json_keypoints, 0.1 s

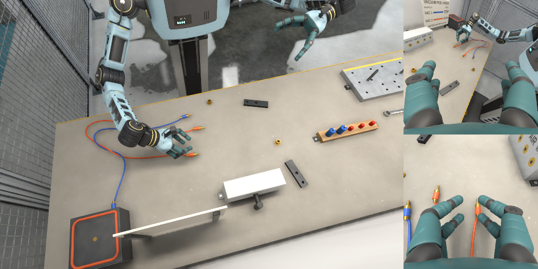R 544 -143 75, 6 71 -70, 100 -8 0, 24, tips 19 -20 131, 19 20 131, -19 20 131, -19 -20 131. L 339 303 283, 24 -91 -35, -87 -36 34, 112, tips 19 66 131, 19 -66 131, -19 -66 131, -19 66 131. Base. Camera 889 -138 828, -44 8 -89, 24 97 -3
{"right": {"points": [536.8, -228.2, 158.5, 522.1, -140.8, 74.6, 565.7, -144.3, 74.7], "thumb": [18.6, -19.9, 131.4], "index": [18.6, 20.0, 131.0], "middle": [-18.6, 20.4, 131.4], "ring": [-18.6, -20.2, 131.1]}, "left": {"points": [309.8, 411.5, 325.0, 281.2, 279.1, 305.6, 395.9, 326.3, 261.3], "thumb": [18.6, 66.1, 131.0], "index": [18.6, -66.2, 131.0], "middle": [-18.6, -66.2, 131.0], "ring": [-18.6, 66.2, 131.0]}, "base": [0.0, 0.0, 0.000]}

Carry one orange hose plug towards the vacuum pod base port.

{"right": {"points": [536.3, -220.6, 141.2, 520.8, -133.6, 57.1, 564.3, -136.7, 57.2], "thumb": [18.6, -20.1, 131.4], "index": [18.6, 19.9, 131.0], "ring": [-18.6, -20.8, 130.9]}, "left": {"points": [309.6, 411.4, 325.0, 280.9, 279.0, 305.5, 395.7, 326.1, 261.4]}}
